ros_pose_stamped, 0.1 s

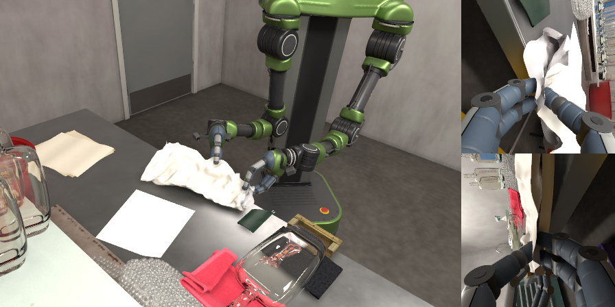R 470 -473 789, 96 -10 -25, -25 -3 -97, 0, tips 0 -7 145, 12 5 146, -12 4 146. L 583 -382 773, 49 -75 -43, -6 -53 85, 0, tips 0 10 147, 12 -5 148, -12 -7 147. Camera 1350 -570 1403, -83 13 -55, 11 99 7
right_pose: {position: {x: 0.4704, y: -0.4729, z: 0.7888}, orientation: {x: -0.544, y: 0.572, z: -0.466, w: 0.400}}
right_gripper: {position: 0.0000}
right_thumb: {thumb_x: 0.0000, thumb_y: -0.0067, thumb_z: 0.1452}
right_index: {index_x: 0.0115, index_y: 0.0048, index_z: 0.1462}
right_middle: {middle_x: -0.0115, middle_y: 0.0040, middle_z: 0.1465}
left_pose: {position: {x: 0.5831, y: -0.3824, z: 0.7727}, orientation: {x: 0.841, y: 0.098, z: 0.238, w: 0.475}}
left_gripper: {position: 0.0000}
left_thumb: {thumb_x: 0.0000, thumb_y: 0.0096, thumb_z: 0.1469}
left_index: {index_x: 0.0115, index_y: -0.0052, index_z: 0.1479}
left_middle: {middle_x: -0.0115, middle_y: -0.0066, middle_z: 0.1475}

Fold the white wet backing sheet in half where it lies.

right_thumb: {thumb_x: 0.0000, thumb_y: 0.0025, thumb_z: 0.1408}
right_index: {index_x: 0.0115, index_y: -0.0012, index_z: 0.1437}
right_middle: {middle_x: -0.0115, middle_y: -0.0041, middle_z: 0.1430}
left_pose: {position: {x: 0.5830, y: -0.3829, z: 0.7725}, orientation: {x: 0.841, y: 0.098, z: 0.238, w: 0.475}}
left_thumb: {thumb_x: 0.0000, thumb_y: 0.0046, thumb_z: 0.1449}
left_index: {index_x: 0.0115, index_y: -0.0022, index_z: 0.1459}
left_middle: {middle_x: -0.0115, middle_y: -0.0046, middle_z: 0.1465}
